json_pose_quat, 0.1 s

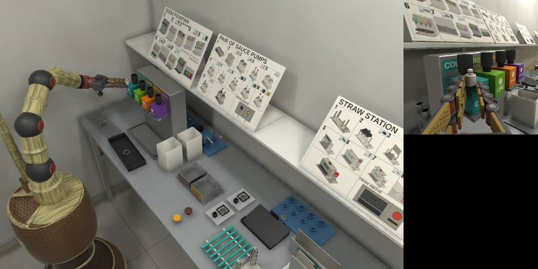R 635 252 327, 68 -73 1, -73 -68 0, 19. Base. Camera -65 -1351 1398, 47 60 -65, 78 -63 -2
{"arm": {"position": [0.635, 0.252, 0.327], "rotation": [0.283, 0.647, -0.279, 0.651], "gripper": 0.019}, "base": [0.000, 0.000, 0.000]}

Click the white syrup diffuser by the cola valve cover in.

{"arm": {"position": [0.631, 0.256, 0.327], "gripper": 0.011}}
